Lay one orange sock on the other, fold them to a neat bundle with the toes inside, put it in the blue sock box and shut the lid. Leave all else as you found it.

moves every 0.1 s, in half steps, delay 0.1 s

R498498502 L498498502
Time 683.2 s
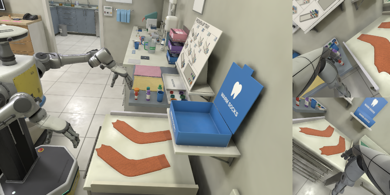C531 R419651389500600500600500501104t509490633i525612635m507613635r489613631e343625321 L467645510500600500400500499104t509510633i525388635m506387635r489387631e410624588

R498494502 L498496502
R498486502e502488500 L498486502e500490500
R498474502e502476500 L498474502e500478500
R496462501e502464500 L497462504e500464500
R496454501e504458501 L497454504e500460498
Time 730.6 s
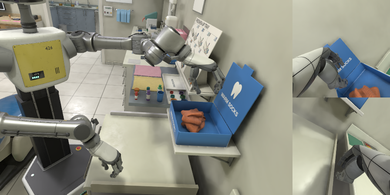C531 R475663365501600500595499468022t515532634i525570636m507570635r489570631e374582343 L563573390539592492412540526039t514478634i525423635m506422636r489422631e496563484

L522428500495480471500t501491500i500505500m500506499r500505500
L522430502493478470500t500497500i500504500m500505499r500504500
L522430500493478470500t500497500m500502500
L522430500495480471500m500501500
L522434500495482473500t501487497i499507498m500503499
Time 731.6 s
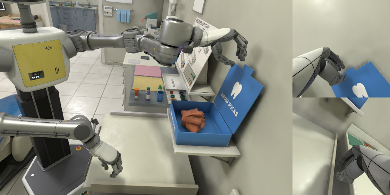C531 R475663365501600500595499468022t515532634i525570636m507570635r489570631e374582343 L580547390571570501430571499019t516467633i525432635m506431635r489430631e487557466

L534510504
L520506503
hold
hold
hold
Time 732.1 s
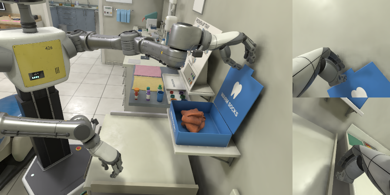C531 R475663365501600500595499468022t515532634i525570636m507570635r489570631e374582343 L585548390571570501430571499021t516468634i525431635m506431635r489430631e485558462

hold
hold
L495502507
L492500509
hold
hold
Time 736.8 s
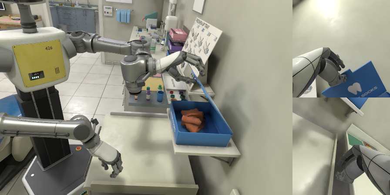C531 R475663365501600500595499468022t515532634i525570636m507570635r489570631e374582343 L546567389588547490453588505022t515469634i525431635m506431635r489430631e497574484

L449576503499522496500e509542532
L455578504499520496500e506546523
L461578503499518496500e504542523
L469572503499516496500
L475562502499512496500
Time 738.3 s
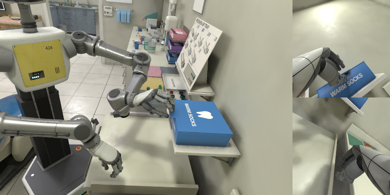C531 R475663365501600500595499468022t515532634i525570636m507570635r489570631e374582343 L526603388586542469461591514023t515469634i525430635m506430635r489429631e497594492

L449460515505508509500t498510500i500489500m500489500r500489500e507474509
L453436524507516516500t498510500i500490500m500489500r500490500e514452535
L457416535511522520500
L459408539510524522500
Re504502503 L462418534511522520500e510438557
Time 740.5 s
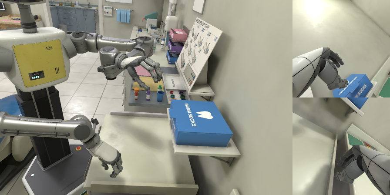C531 R475663365501600500595499468022t515532634i525570636m507570635r489570631e374582343 L509578398565562456448578534050t513482634i525417635m506416635r489416631e501574508

hold
hold
hold
hold
hold
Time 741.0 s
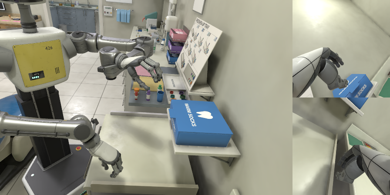C531 R475663365501600500595499468022t515532634i525570636m507570635r489570631e374582343 L509578398565562456448578534050t513482634i525417635m506416635r489416631e501574508

done
